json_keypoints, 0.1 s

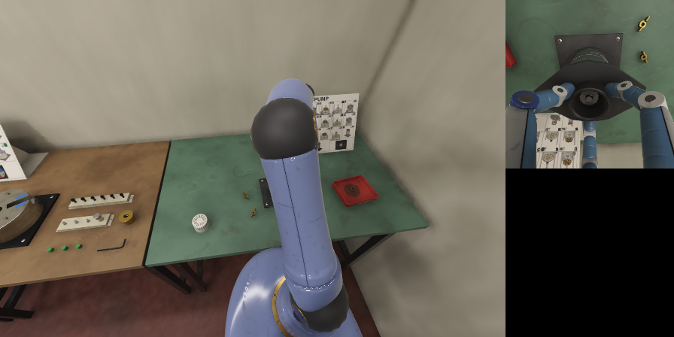R 511 -75 1085, 1 0 -100, 54 84 0, 45, tips 0 -31 146, 26 15 146, -27 15 146. Base. Head -9 49. Camera 18 139 1617, 65 -10 -75, -15 -99 0
{"arm": {"points": [510.7, -74.9, 1205.3, 493.5, -102.4, 1085.2, 529.0, -47.4, 1085.3], "thumb": [0.0, -30.6, 146.1], "index": [26.3, 15.1, 145.6], "middle": [-27.2, 15.4, 145.7]}, "base": [0.0, 0.0, 0.000], "head": [-0.149, 0.851]}

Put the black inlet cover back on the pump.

{"arm": {"points": [510.7, -74.8, 1204.0, 497.2, -96.8, 1084.0, 525.5, -52.8, 1084.1], "thumb": [0.0, -31.6, 146.1], "index": [25.3, 15.1, 145.6], "middle": [-26.2, 15.4, 145.7]}}
